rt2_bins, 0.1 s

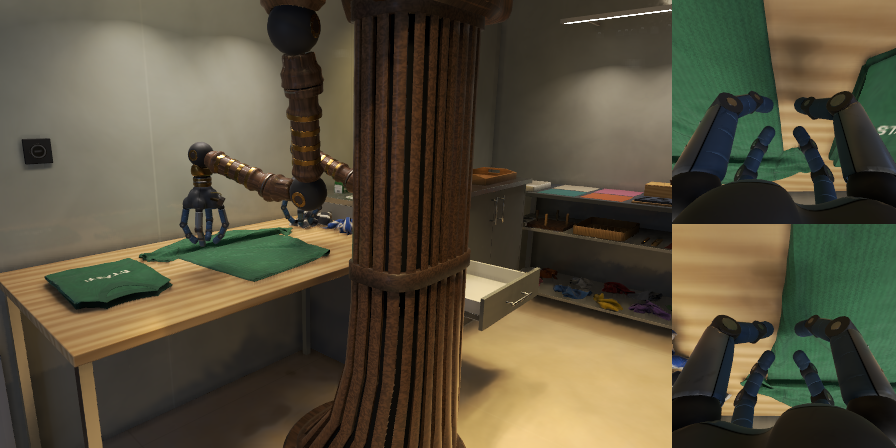R 562 -202 914, 1 0 -100, 71 71 0, 49, tips 0 -34 179, 34 0 179, 0 34 179, -34 0 179. L 562 235 915, 1 1 -100, -70 71 0, 48, tips 0 34 179, 34 0 179, 0 -34 179, -34 0 179. Base. Camera -834 1048 1319, 68 -70 -22, -72 -69 0

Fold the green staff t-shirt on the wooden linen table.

0 120 131 128 128 128 128 192 128 128 128 128 128 128 128 128 128 128 128 128 120 126 128 128 128 128 192 128 128 128 128 128 128 128 128 128 128 128 128 128 128 128
